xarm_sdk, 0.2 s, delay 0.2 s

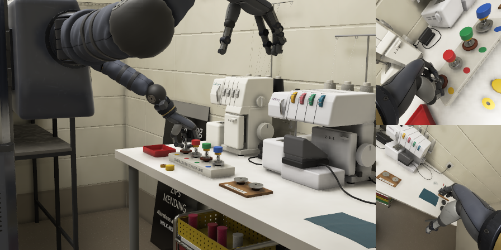R 380 -362 1138, 0 0 -100, 100 0 0, 96, tips 15 -12 123, 21 106 124, 4 106 125, -13 107 122, -28 104 102. L 555 322 786, 0 0 -100, -95 31 0, 2, tips 18 -34 106, 19 -58 108, 6 -44 69, -10 -40 61, -21 -40 56. Base. Camera -169 -1252 1134, 42 90 -15, 91 -42 1
right.set_servo_cartesian([380.1, -362.4, 1138.0, -179.9, 0.0, 89.9])
right.set_gripper_position(850)
right.move_thumb(14.9, -12.0, 123.1)
right.move_index(21.1, 105.7, 124.2)
right.move_middle(3.9, 106.3, 125.3)
right.move_ring(-12.5, 106.7, 121.6)
right.move_little(-28.1, 104.4, 102.2)
left.set_servo_cartesian([555.1, 321.6, 785.9, -180.0, 0.0, -107.8])
left.set_gripper_position(20)
left.move_thumb(17.7, -33.5, 106.0)
left.move_index(18.9, -57.9, 107.9)
left.move_middle(6.3, -43.7, 69.0)
left.move_ring(-9.8, -40.0, 61.3)
left.move_little(-21.2, -39.7, 56.0)
base.move(0.0, 0.0, 0.0)

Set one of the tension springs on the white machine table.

right.set_servo_cartesian([380.2, -362.4, 1138.0, -180.0, 0.0, 89.9])
left.set_servo_cartesian([555.2, 321.5, 788.9, -180.0, 0.0, -107.8])
left.set_gripper_position(0)
left.move_thumb(17.7, -35.9, 104.2)
left.move_index(19.6, -53.5, 105.8)
left.move_middle(6.3, -43.7, 65.1)
left.move_ring(-9.7, -40.9, 58.6)
left.move_little(-20.9, -39.9, 53.2)
